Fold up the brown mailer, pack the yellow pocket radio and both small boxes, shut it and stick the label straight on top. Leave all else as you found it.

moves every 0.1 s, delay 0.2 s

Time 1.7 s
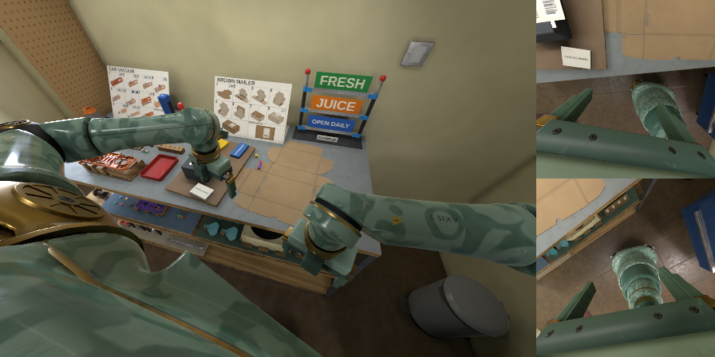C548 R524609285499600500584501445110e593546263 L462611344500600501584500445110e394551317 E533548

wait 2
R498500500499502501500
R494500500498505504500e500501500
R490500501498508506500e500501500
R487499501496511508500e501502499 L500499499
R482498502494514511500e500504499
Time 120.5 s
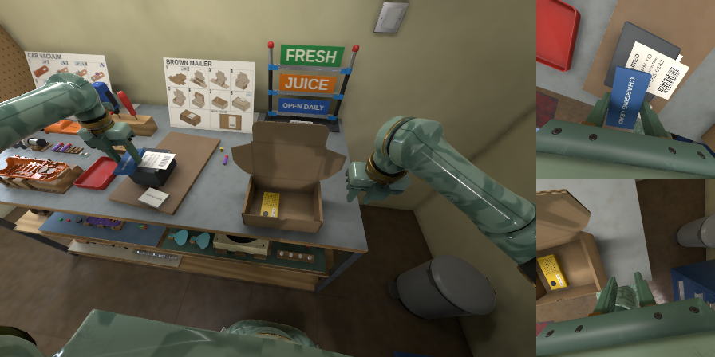C550 R559601320502599514599500486030e611572269 L391604357500600500600500504050e378545285 E508550

hold
hold
hold
hold
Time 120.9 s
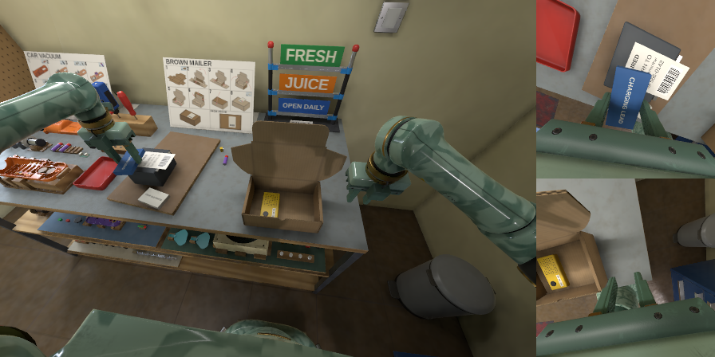C550 R559601320502599514599500486030e611572269 L391604357500600500600500504050e378545286 E508550

hold
L501492499
L504487497
L512488492
L520492486500501500500
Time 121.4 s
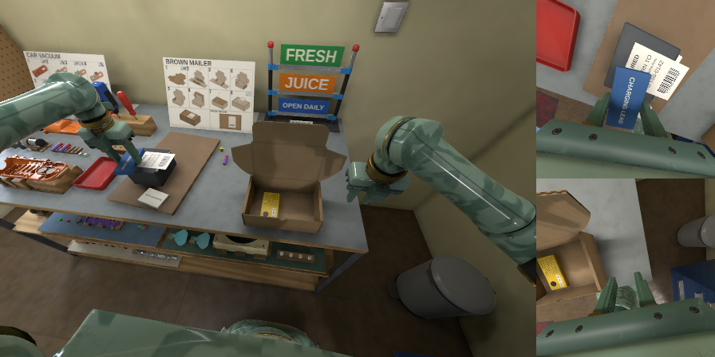C550 R559601320502599514599500486030e611572269 L391603357500600500600500504050e378544285 E508550

L532495479
L541497473499502500500
L549498468
L554499466499502499500
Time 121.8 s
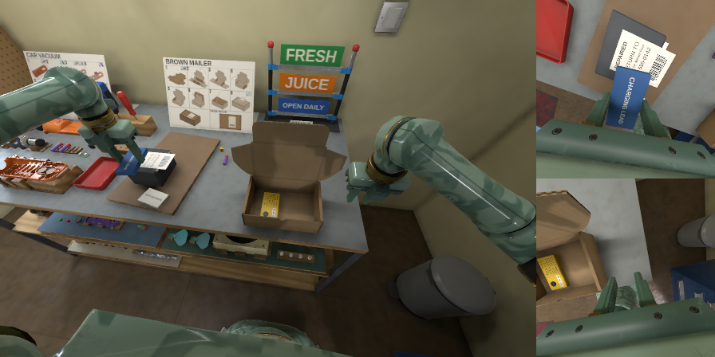C550 R559601320502599514599500486030e611572269 L399599351500600501600500504050e376543282 E508550

L558499466499502499500
L560499468499502499500
L561499473499502499500
L563500477499503500500
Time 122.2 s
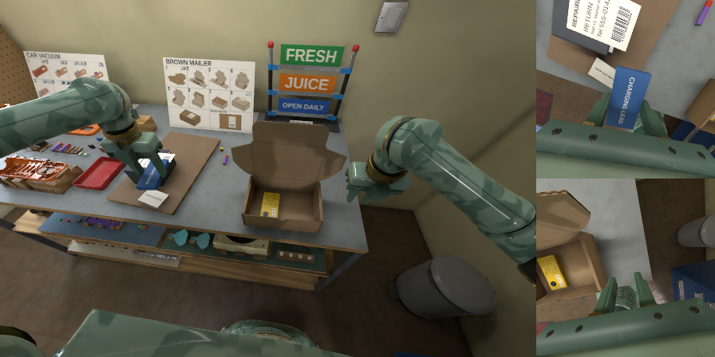C550 R559601320502599514599500486030e611572269 L419599339499600501600501501050e375542282 E508550

L565500482
L566499486500502499500
L567499489500503499500
L566499492
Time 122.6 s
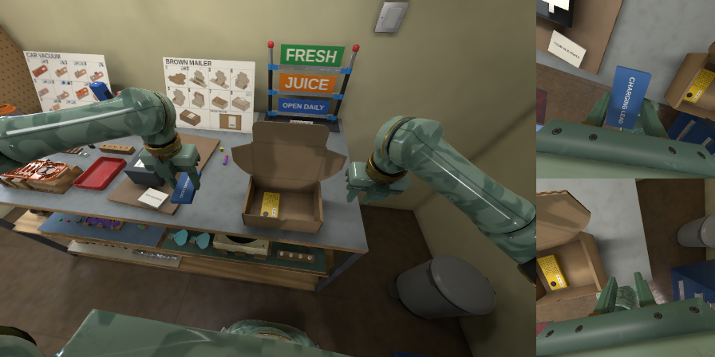C550 R559601320502599514599500486030e611572269 L449599327499600500600501498050e385544293 E508550

L566499498500502499500
L567499503500503499500
L566500508
L566500511501502499500
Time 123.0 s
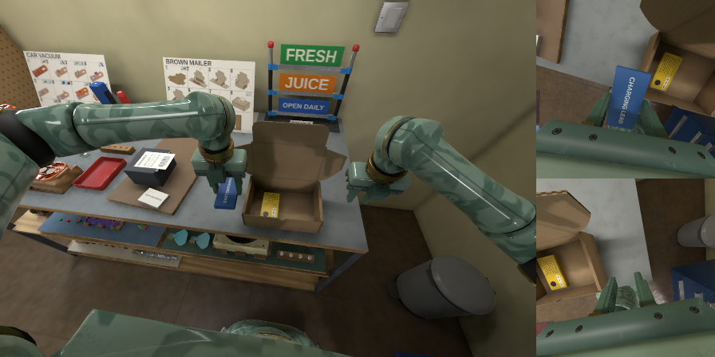C550 R559601320502599514599500486030e611572269 L475599324499600500600501495050e407543309 E508550

L563500513501502499500
L557501513501502499500e557506503
L545503511
L533505508501501499500
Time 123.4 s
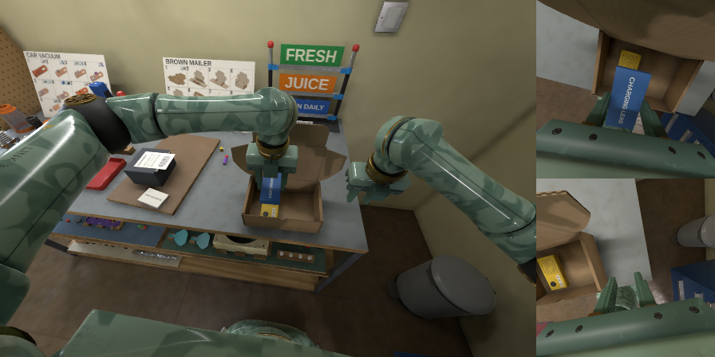C550 R559601320502599514599500486030e611572269 L506599328499600499600501491050e435543316 E508550

L522510505
L515515503
L508518502
L502517501
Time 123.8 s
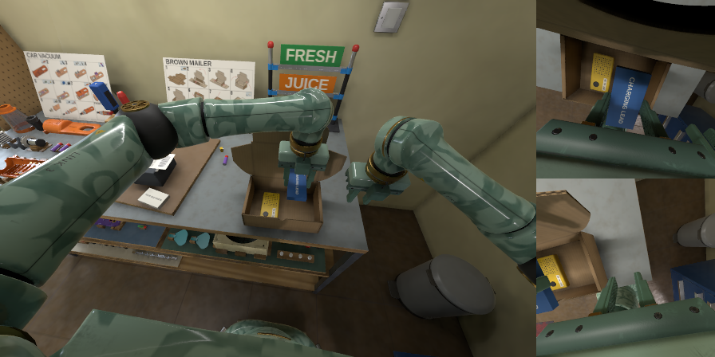C550 R559602320502599514599500486030e611572269 L522602332499600500599501489050e451546315 E508550

L499510500
hold
hold
L500499500
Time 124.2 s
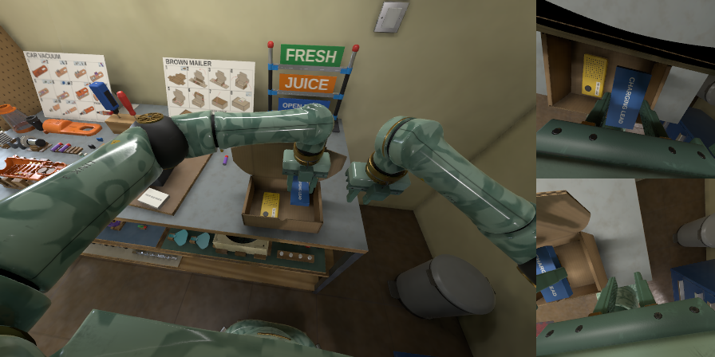C550 R559602320502599514599500486030e611572269 L524608332500600500599500489050e454550314 E508550

L500501500
L500512500
L499526500
L499537500
L499543500
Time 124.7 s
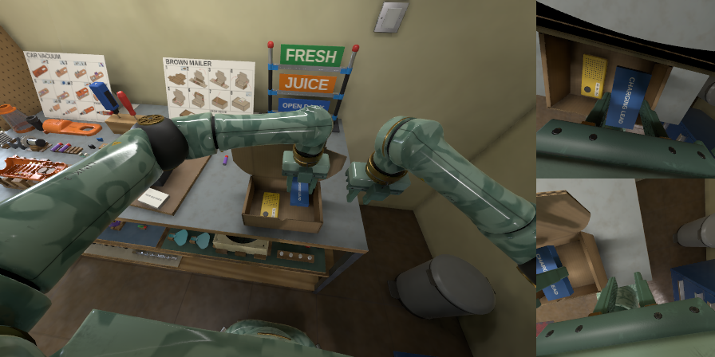C550 R559602320502599514599500486030e611572269 L524611333500600500599500489050e454552314 E508550

L500539499
L500531499
L500521499
L499514500
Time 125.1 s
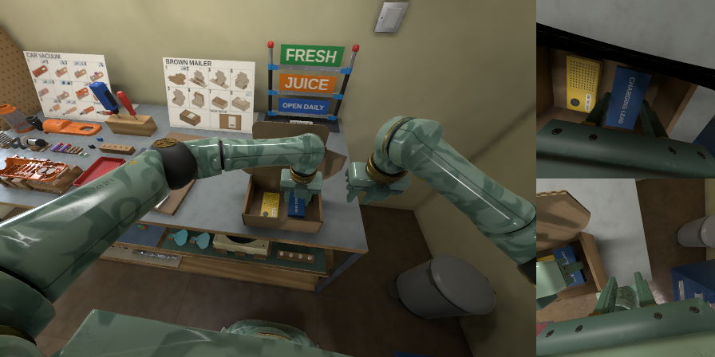C550 R559602320502599514599500486030e611572269 L524626333499600499599501489050e456562311 E508550

L499506500
hold
L500500500
hold
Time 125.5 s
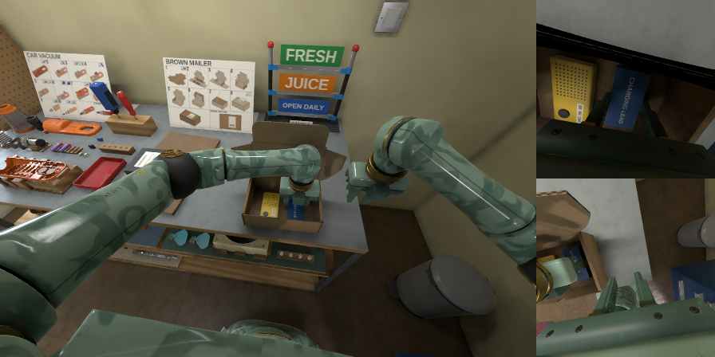C550 R559601320502599514599500486030e611572269 L524634333500600500599500489050e456566309 E508550

L500500499500500500520
hold
hold
hold
L500497500
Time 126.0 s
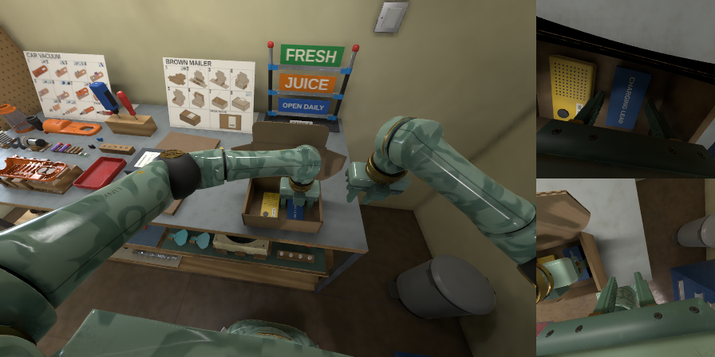C550 R559602320502599514599500486030e611572269 L524635333500600500599500489070e456566309 E508550

L500486500
L500472500
L500462500
L500459500
L498463500
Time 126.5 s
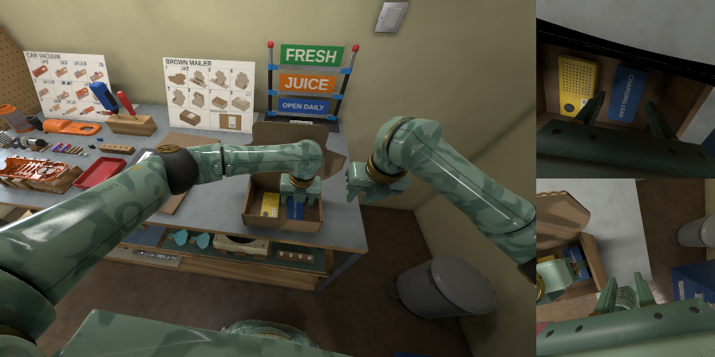C550 R559602320502599514599500486030e611572269 L524630333500600500599500489070e455562311 E508550

L495469500500501500500
L490476500
L485482500500501500500
L479488500500501500500
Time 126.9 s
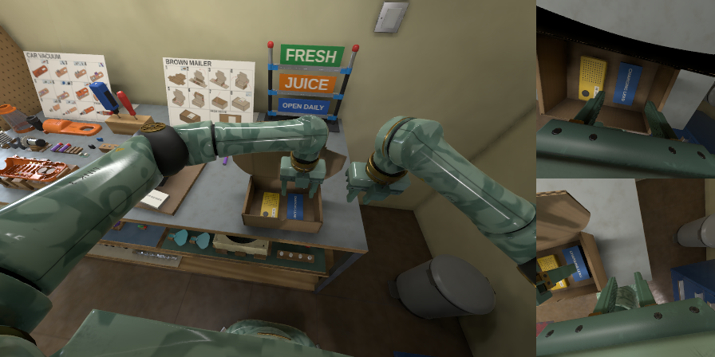C550 R559602320502599514599500486030e611572269 L523613333500600501599500488070e452553314 E508550

L472492501501502500500
L460495502502503500500
L448497502502503500500
L439498502502503500500e441503492
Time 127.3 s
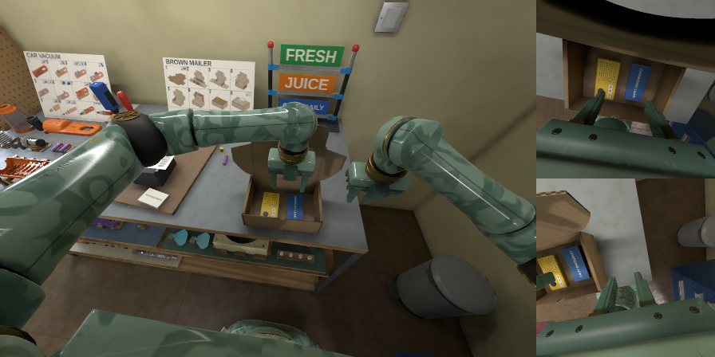C550 R559602320502599514599500486030e611572269 L514607333501600502599500486070e442550316 E508550

L434498502502504500500
L432498503502504500500
L431498503502504500500
L432498502502504500500
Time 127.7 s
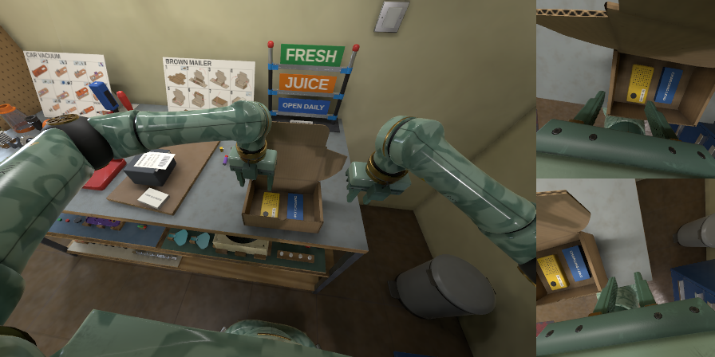C550 R559601319502599514599500486030e611572269 L489605334502600506598499481070e417550312 E508550

L433498503502504500500
L433498503502504500500
L433498503502504500500
L434497503503504500500
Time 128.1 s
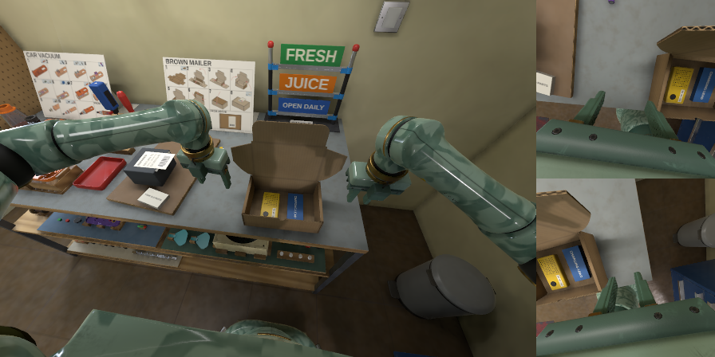C550 R559601319502599514599500486030e611572269 L459604336503600509597499475070e392549299 E508550

L436497503503504500500
L438498502502503500500
L442498502502503500500
L453500502502503500500
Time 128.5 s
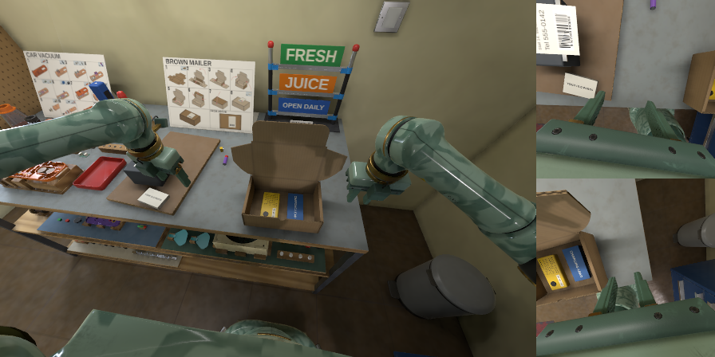C550 R559601319502599514599500486030e611572269 L434604337505599513595499470070e375546280 E508550

L465503501502502500500
L475506502502501500500
L483510501
L491516500
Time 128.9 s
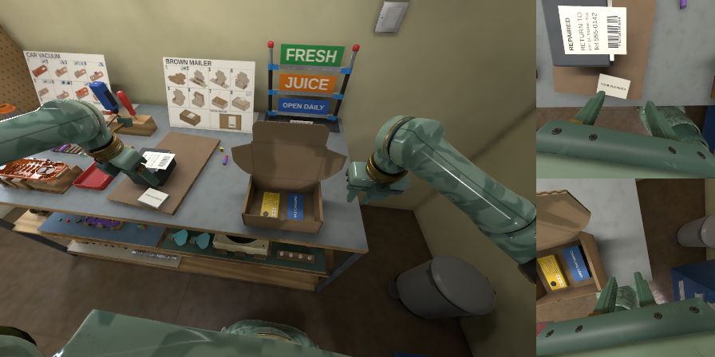C550 R559601319502599514599500486030e611572269 L409604338506599515594500465070e368542268 E508550

L495520500
L498522501
L500521501
L501512500
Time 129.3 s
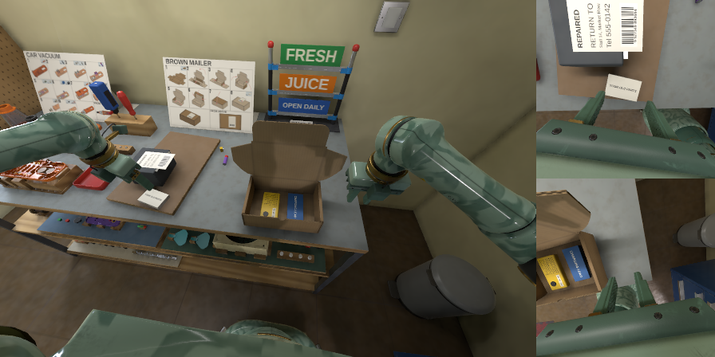C550 R559601319502599514599500486030e611572269 L404610339506599516593500465070e368543266 E508550

hold
hold
hold
L500500500
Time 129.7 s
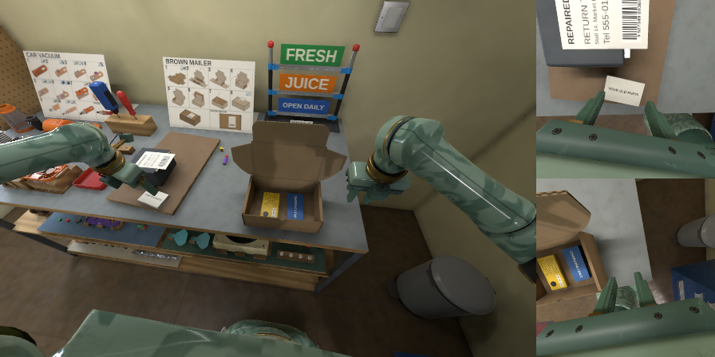C550 R559601319502599514599500486030e611572269 L404616339506599516593500464070e368545267 E508550

hold
L499507500500501500540
L498520501
L499528501
L500529501
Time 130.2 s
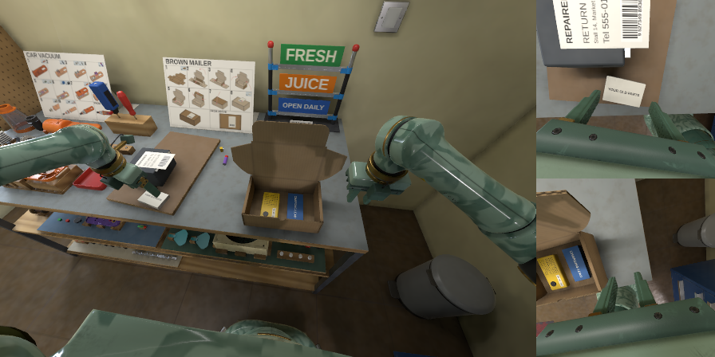C550 R559601319502599514599500486030e611572269 L404619339506598516593500464100e368545268 E508550

L500521500
L500509499
hold
hold
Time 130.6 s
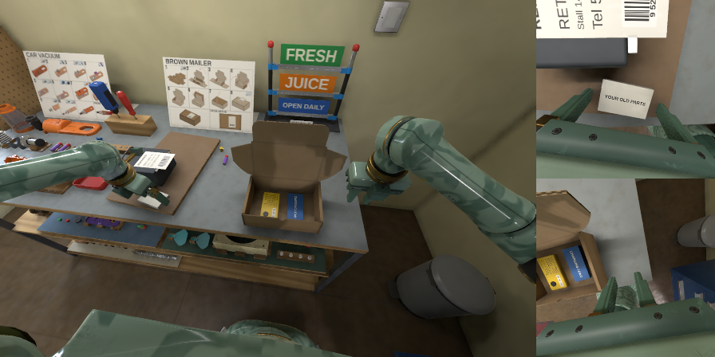C550 R559601319502599514599500486030e611572269 L404630340506599516593500464110e370549270 E508550

hold
L500500500
L500500500500500500460
L500500499500500500460
L500499499500500500460
L500499500500500500460
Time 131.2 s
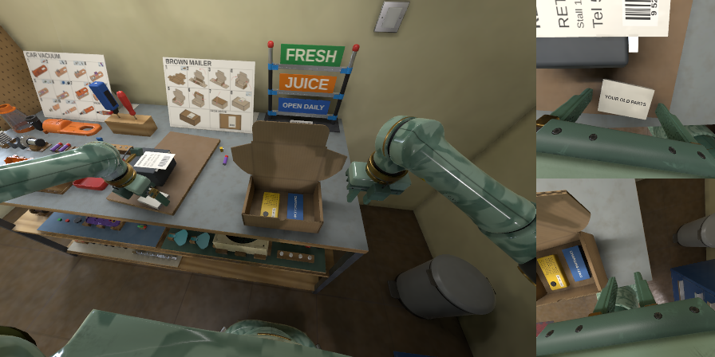C550 R559601319502599514599500486030e611572269 L404630340506599516593500464110e370549270 E508550

L500499500500500500490
L500499500500500500490
L500499499500500500490
hold
L500500500
L500500500
hold
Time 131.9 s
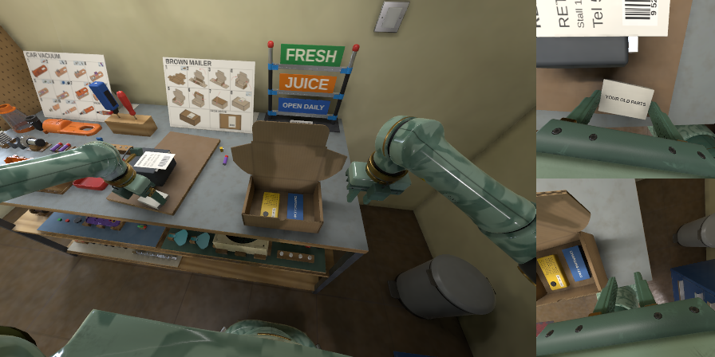C550 R559601319502599514599500486030e611572269 L404630340506599516593500464082e370549270 E508550

hold
hold
hold
L500499499
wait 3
L500489499
L500477499
L500468499
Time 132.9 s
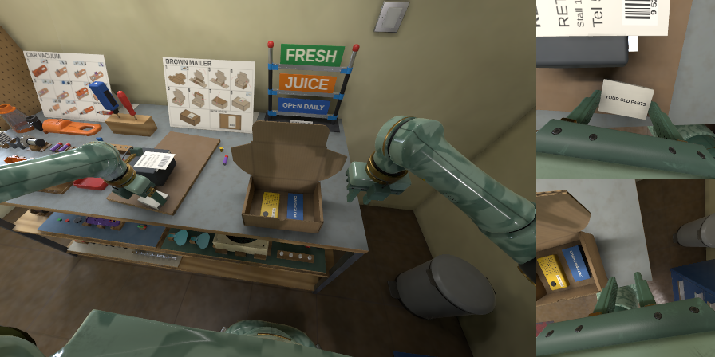C550 R559601319502599514599500486030e611572269 L404630340506599516593500464082e370549270 E508550

L500465498
L501467499
L503473499
L511480499
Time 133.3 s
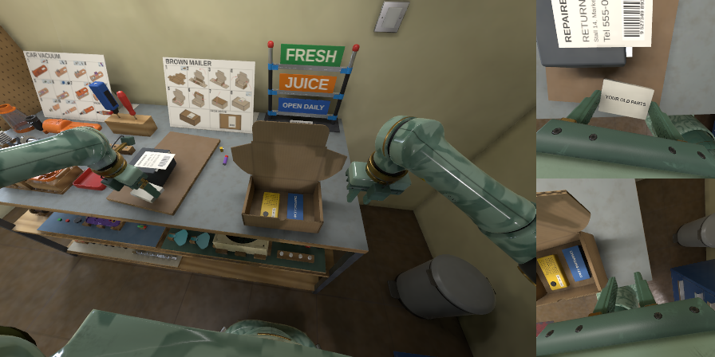C550 R559601319502599514599500486030e611572269 L404617339506598516593500464082e368545267 E508550

L520485499500499500500
L530490499500498500500
L538494498500498500500
L550497497500497500500e513506525
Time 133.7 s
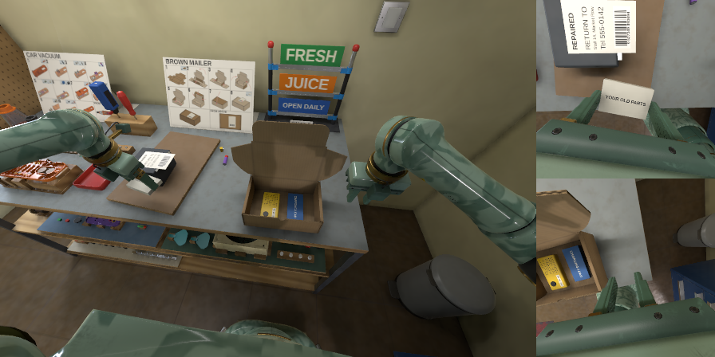C550 R559601319502599514599500486030e611572269 L407608339506599516593500464082e368543268 E508550

L559499497500496500500
L564499496500496500500
L565500496499497499500
L565499496500497499500
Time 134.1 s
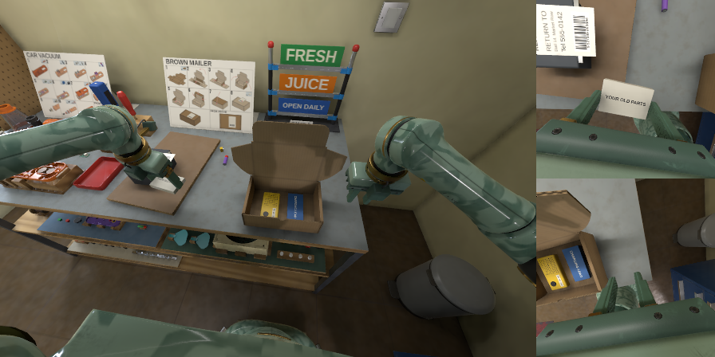C550 R559601320502599514599500486030e611572269 L429606338505598517595501469082e374547279 E508550

L564500496500496500500
L564499496500496500500
L564500496500496499500
L563501496500496499500
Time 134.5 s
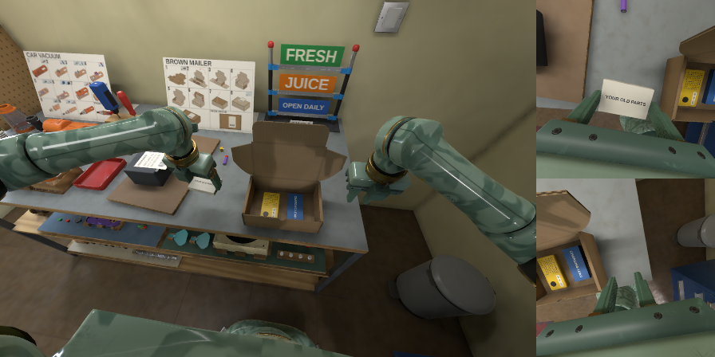C550 R559601320502599514599500486030e611572269 L458606336504598517597500474082e390551296 E508550

L562501497500496500500
L562501496500496500500
L561502496501496499500
L560503497501497499500
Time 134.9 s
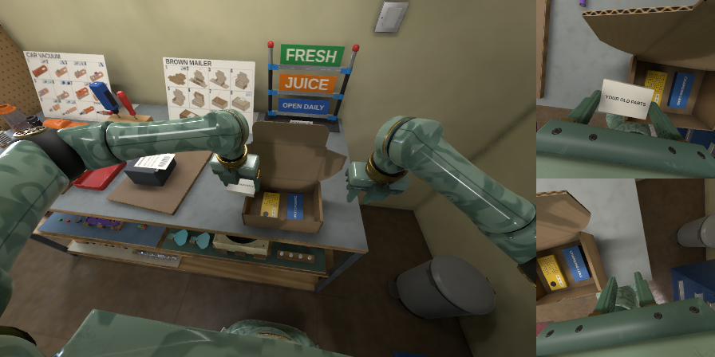C550 R559601320502599514599500486030e611572269 L482607335503599517598500480082e413552310 E508550

L559503497500497499500
L551502497500497499500
L540501498501498499500
L522501499501499499500
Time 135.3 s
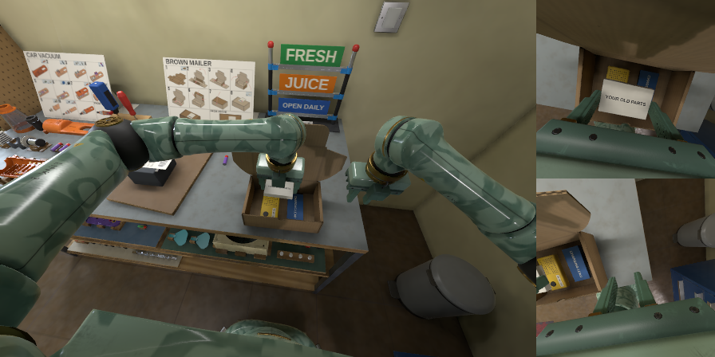C550 R559601320502599514599500486030e611572269 L512608333502599516599501486082e439552315 E508550

L506500500
hold
hold
hold
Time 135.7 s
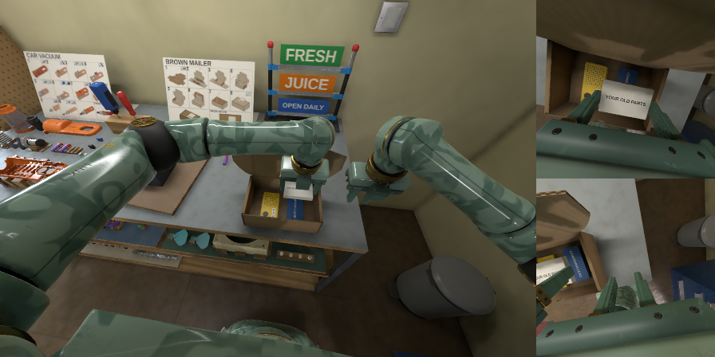C550 R559601320502599514599500486030e611572269 L523609333502598517599500488082e450552315 E508550

hold
L499519500500499500500
L499538500
L500542499
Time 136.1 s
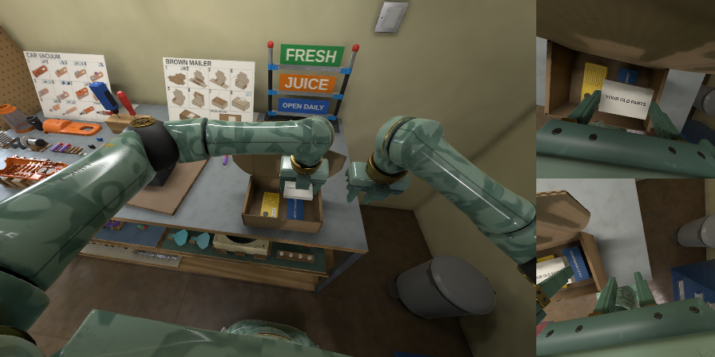C550 R559601320502599514599500486030e611572269 L523608333502598517599500488082e450552315 E508550

L500536499
L500528499
L500519499
L500510500
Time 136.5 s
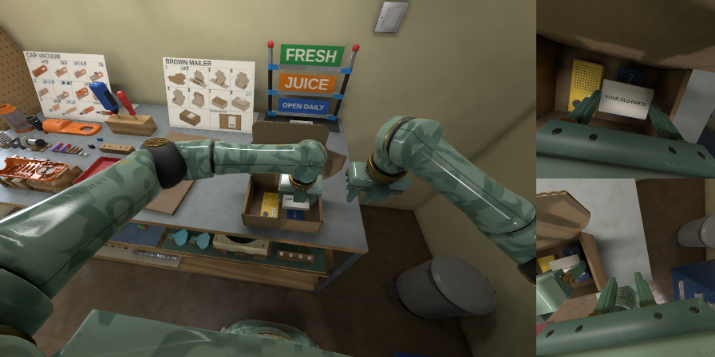C550 R559601320502599514599500486030e611572269 L523625333502599517599500489082e451562312 E508550

L499503500
hold
hold
L499502500500500500513
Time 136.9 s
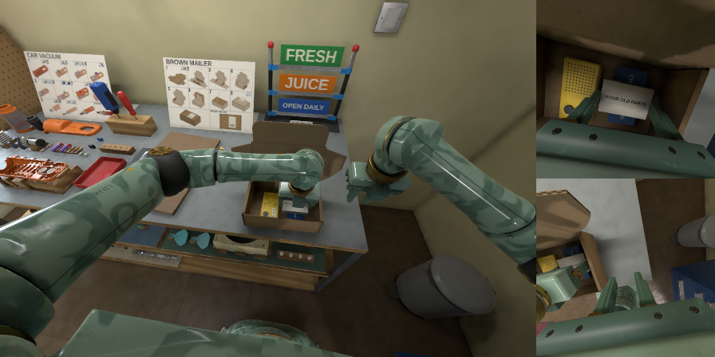C550 R559601320502599514599500486030e611572269 L523630333502598518599500489082e451565311 E508550

hold
hold
hold
hold
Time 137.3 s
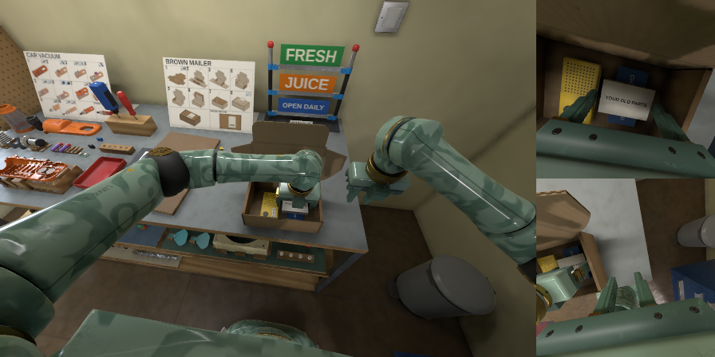C550 R559601320502599514599500486030e611572269 L523630333502598517599500489095e451565310 E508550

hold
R500491500500499500510 L500488499
R500483501500498500500 L500476498
R499482505501492501500 L500466497
R498485509501485502500 L500460497
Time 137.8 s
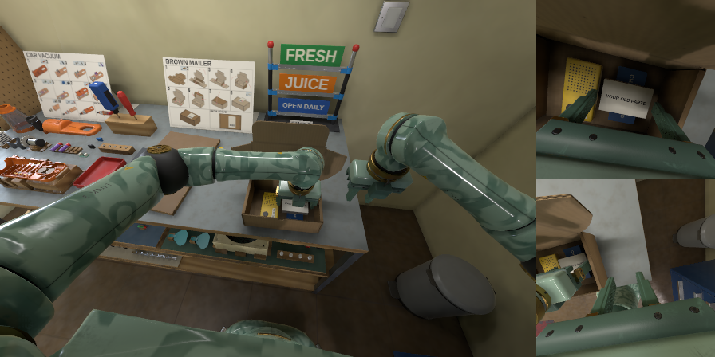C550 R559600320502599514599500487036e611571270 L523628333502598518599500489095e451564311 E508550

R497488512501481503500 L500453498
R497491513502480503500e496501503 L499448498
R498493512502481503500e496503503 L499447498e500468506
R498493511502483502500e494505503 L500450498e501469504
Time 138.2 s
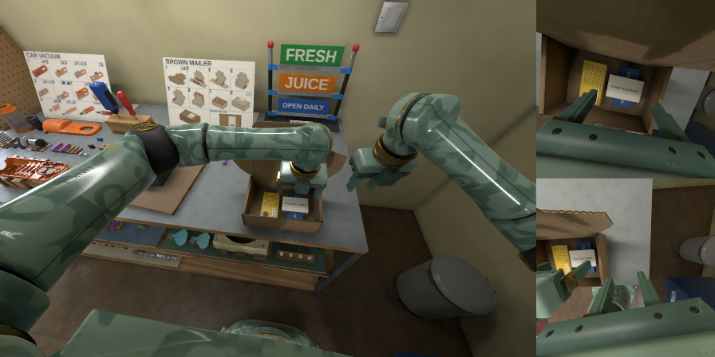C550 R558593324495599515599503510040e611569272 L523608332503598518599499489095e449554314 E508550

R498495508502486501500 L498459498500502500500e499473503
R499496506502490501500 L495468497501503500500e495479502
R499497505501492501500 L490476493502506499500
R499497506501492501500 L485480490503510498500
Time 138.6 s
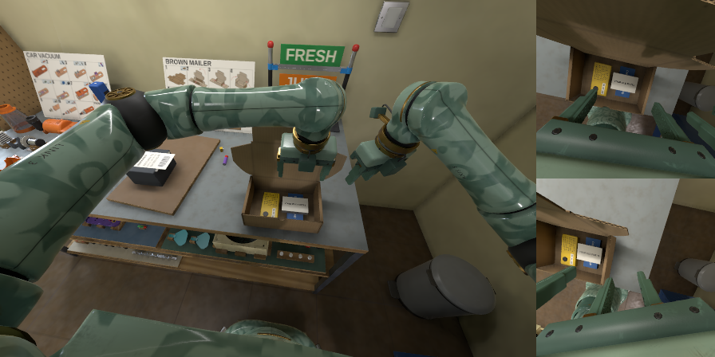C550 R558590328489598516594505534040e608570273 L522589331503598518599499487095e448541316 E508550

R498496506501491501500 L480486487505514498500
R498496506501489501500 L475492484507516497500
R498496508501487502500e497497503 L468496482508521495500
R497496510501485502500 L462499483509526494500
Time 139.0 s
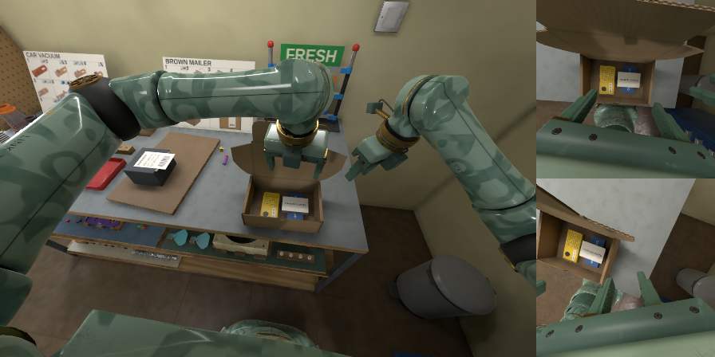C550 R557589331486598515589506544040e607571274 L516582327508597523596498473095e439536317 E508550

R497495511502483502500 L459501489510528492500
R498495511502482502500 L460502496509528491500e434540471
R499495511502483502500e495496507 L461501507508529490500
R498494512502482502500e495493508 L462501517508530489500
